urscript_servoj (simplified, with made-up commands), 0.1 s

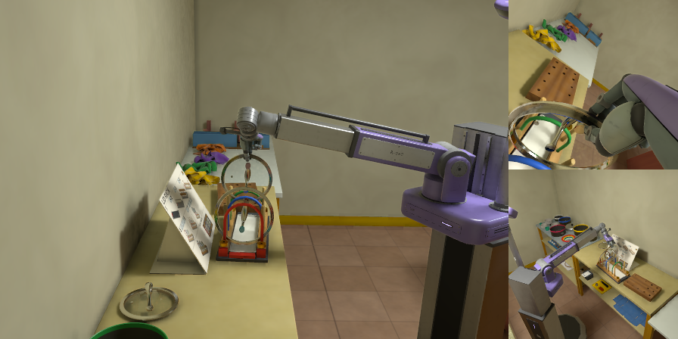R joints 27 101 231 -49 -104 87, 600 -446 1171, -11 -16 -98, -57 -80 19, 0, tips 13 44 120, 23 58 122, 6 59 122, -8 28 64, -17 31 56. Torso joints 707. Base. Camera 1443 1068 1659, -48 -83 -29, -87 49 2
servoj([0.4711, 1.7699, 0.231, -0.8583, -1.8110, 1.5205])
rq_move(255)
set_thumb([0.013, 0.044, 0.120])
set_index([0.023, 0.058, 0.122])
set_middle([0.006, 0.059, 0.122])
set_ring([-0.008, 0.028, 0.064])
set_little([-0.017, 0.031, 0.056])
set_torso([0.707])
set_base([0.000, 0.000, 0.0000])

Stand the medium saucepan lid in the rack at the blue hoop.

servoj([0.4732, 1.7405, 0.228, -0.8458, -1.7940, 1.5396])
set_thumb([0.016, 0.058, 0.113])
set_index([0.022, 0.051, 0.120])
set_middle([0.006, 0.052, 0.119])
set_ring([-0.008, 0.029, 0.063])
set_little([-0.016, 0.031, 0.057])
